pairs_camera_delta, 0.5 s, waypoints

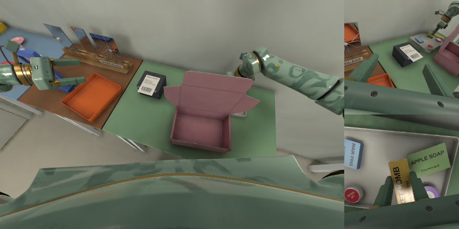R 279 -130 628, -3 24 97, 100 -7 5, 33. L -349 -164 469, 82 -27 51, 49 78 -38, 90. Base. Camera 577, 0 -43 -90

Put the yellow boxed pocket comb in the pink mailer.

R: position x=+127 y=+59 z=-76 rotation rx=+1.8 ry=-17.9 rz=-29.0 grip=-2 | L: position x=+0 y=+0 z=+0 | base forward=+0 left=+0 turn_left=+0.0
